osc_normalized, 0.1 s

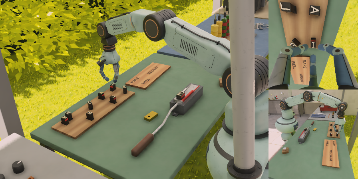R 656 -163 76, -1 0 -100, 91 -42 -1, 32, tips 0 -25 146, 21 12 147, -21 12 147. Base. Camera -230 879 745, 52 -71 -48, -82 -56 -5

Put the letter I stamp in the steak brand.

[-0.002, 0.008, -0.039, 0.000, 0.003, -0.015, 0.55, 0.000, 0.000, 0.000, 0.000, 0.000, 0.000, 0.000, 0.000, 0.000, 0.000, 0.000, 0.000]
